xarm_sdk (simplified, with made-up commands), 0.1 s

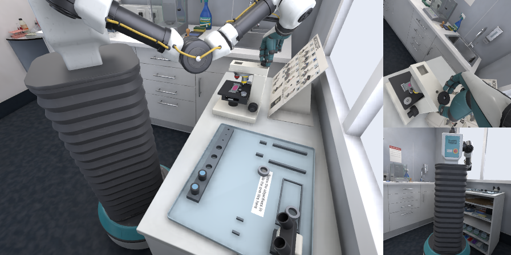R 600 -239 1079, 0 0 -100, 42 91 0, 35, tips 15 22 124, 24 72 125, 6 72 125, -10 40 66, -21 39 60. Base. Camera 39 -802 1382, 30 70 -65, 91 -41 -3
arm.set_servo_cartesian([599.6, -239.0, 1079.5, 179.9, 0.1, 155.3])
arm.set_gripper_position(310)
arm.move_thumb(14.7, 21.6, 124.2)
arm.move_index(23.8, 71.6, 125.3)
arm.move_middle(5.9, 71.6, 125.0)
arm.move_ring(-9.8, 40.2, 66.2)
arm.move_little(-21.1, 39.0, 59.5)
base.move(0.0, 0.0, 0.0)

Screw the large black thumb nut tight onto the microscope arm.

arm.set_servo_cartesian([600.0, -239.1, 1079.0, 179.9, 0.0, 155.1])
arm.set_gripper_position(257)
arm.move_thumb(14.7, 26.6, 124.2)
arm.move_index(23.8, 66.6, 125.3)
arm.move_middle(5.9, 67.6, 125.0)
arm.move_ring(-9.8, 40.2, 65.7)
arm.move_little(-20.8, 38.9, 59.5)
base.move(0.0, -0.2, 0.0)
